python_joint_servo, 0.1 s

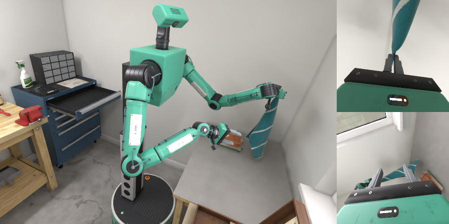R joints 11 29 -37 126 3 -43 -53, 561 -73 1206, 84 48 -27, -31 0 -95, 60. L joints 49 8 -25 85 -51 -100 55, 753 326 1388, 45 86 -23, -89 46 1, 7. Torso joints 922. Base. Camera 496 -946 1740, -31 83 -47, 91 40 10
right.servo_j([0.189, 0.503, -0.645, 2.191, 0.048, -0.758, -0.932])
right.gripper.move(0.060)
left.servo_j([0.859, 0.135, -0.445, 1.481, -0.890, -1.752, 0.962])
left.gripper.move(0.007)
torso.move(0.922)
base.move(0.000, 0.000, 0.000)

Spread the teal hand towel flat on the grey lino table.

right.servo_j([0.225, 0.533, -0.655, 2.199, 0.125, -0.800, -0.932])
right.gripper.move(0.057)
left.servo_j([0.839, 0.146, -0.444, 1.519, -0.845, -1.697, 0.941])
left.gripper.move(0.006)
